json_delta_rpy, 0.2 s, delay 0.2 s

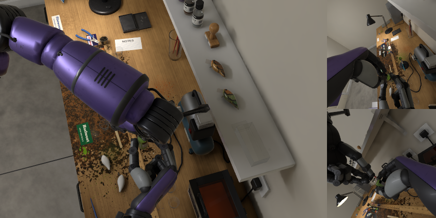R 647 381 246, -7 100 0, 100 7 0, 26, tips 26 54 217, 42 106 220, 11 107 219, -18 75 98, -39 73 89. L 645 387 321, 0 -3 -100, 28 -96 3, 12, tips 25 -61 217, 41 -100 219, 11 -99 219, -18 -75 98, -39 -73 89. Camera 544 -145 1366, 16 48 -86, 96 -29 1

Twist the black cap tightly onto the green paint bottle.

{"right": {"grip": 0.07}, "left": {"position": {"x": -0.3, "y": 0.4, "z": -2.2}, "rotation": {"roll": -0.1, "pitch": -0.2, "yaw": -10.8}, "grip": 0.00}}
